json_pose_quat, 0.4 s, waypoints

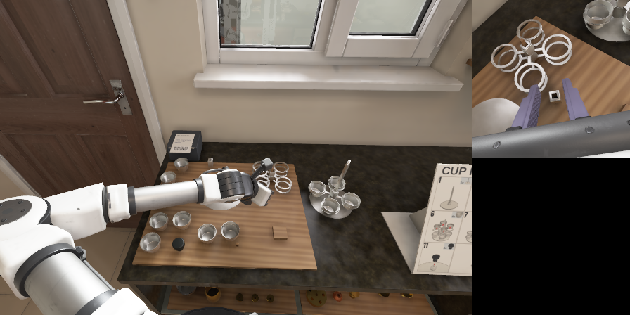R 663 -223 79, 39 -58 -71, -83 -55 -1, 32. Base. Head -15 43. Camera 250 -21 636, 71 -19 -68, -26 -97 0
{"arm": {"position": [0.663, -0.223, 0.079], "rotation": [0.177, 0.814, -0.439, 0.338], "gripper": 0.032}, "base": [0.000, 0.000, 0.000], "head": [-0.263, 0.749]}

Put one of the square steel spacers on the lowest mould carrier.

{"arm": {"position": [0.665, -0.224, 0.040], "rotation": [0.176, 0.816, -0.434, 0.339]}}
